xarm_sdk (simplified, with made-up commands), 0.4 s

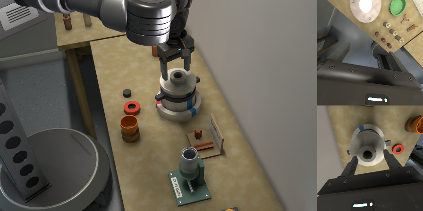R 374 -504 927, 0 0 -100, -98 18 0, 75. L 442 395 1101, 0 0 -100, 0 -100 0, 110. Base. Camera -279 -1209 1745, 44 55 -71, 75 -66 -4
right.set_servo_cartesian([374.1, -503.8, 926.9, 179.8, 0.0, -100.2])
right.set_gripper_position(581)
left.set_servo_cartesian([442.4, 395.5, 1101.5, -180.0, 0.1, 0.0])
left.set_gripper_position(850)
base.move(0.0, 0.0, 0.0)

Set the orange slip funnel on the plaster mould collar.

right.set_servo_cartesian([287.8, -501.9, 928.8, 179.8, 0.0, -100.3])
right.set_gripper_position(558)
left.set_servo_cartesian([441.6, 395.5, 1101.9, -180.0, 0.0, 0.0])
